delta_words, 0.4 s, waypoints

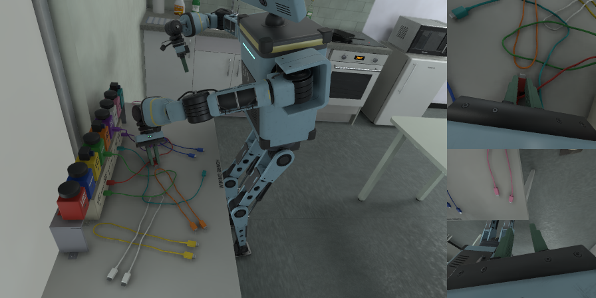R -124 592 1410, 37 91 -21, -13 27 95, 34. L -189 782 864, 31 79 -53, -87 0 -50, 15. Base. Camera 798, 8 62 78, 99 -13 0

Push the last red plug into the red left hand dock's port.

L near 1 tipaway 0 open 10 B500500500
